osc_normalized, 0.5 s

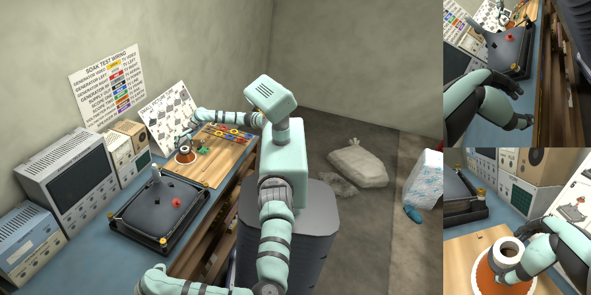R 523 -318 853, -16 55 -82, 96 27 0, 64, tips 13 1 104, 20 78 105, 5 77 105. L 378 464 953, -1 0 -100, -37 93 0, 36, tips 13 -15 104, 20 -63 106, 6 -64 105. Base. Camera 133 874 1868, 12 -77 -63, -99 -16 0

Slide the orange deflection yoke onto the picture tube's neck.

[0.000, 0.000, 0.000, 0.000, 0.000, 0.000, -0.16, 0.000, 0.066, 0.000, 0.000, -0.046, 0.000, 0.000, -0.056, 0.000, 0.000, 0.000, 0.000, 0.000, 0.000, 0.000, 0.10, 0.000, 0.000, 0.000, 0.000, 0.000, 0.000, 0.000, 0.000, 0.000, 0.000, 0.000, 0.000]
